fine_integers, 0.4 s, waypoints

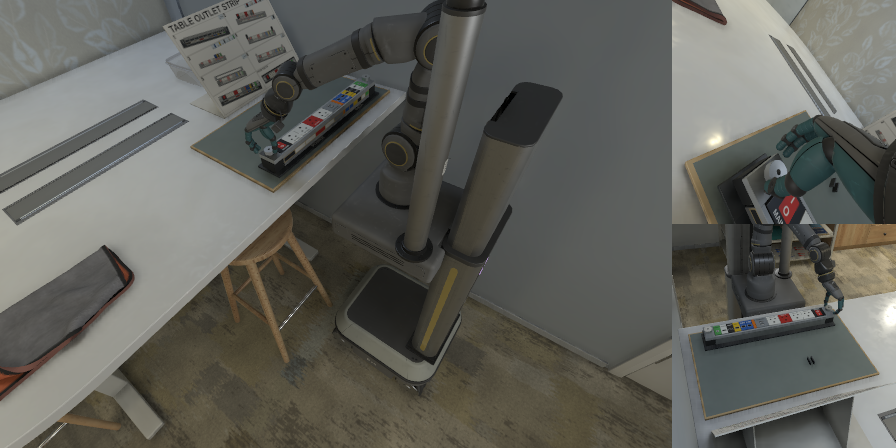R 381 186 1079, -1 0 -100, 94 34 -1, 37, tips 7 11 104, 18 60 105, 3 60 105. Base. Camera -219 618 1607, 42 -48 -77, -80 -59 -6
38103,18621,107866,-18076,-25675,108,3689,651,1075,10440,1787,6021,10524,321,6027,10524,0,0,0

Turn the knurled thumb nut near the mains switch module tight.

35673,17306,107892,-18107,-25665,44,2916,1344,1846,10447,1760,5998,10572,312,6004,10530,1,12,2
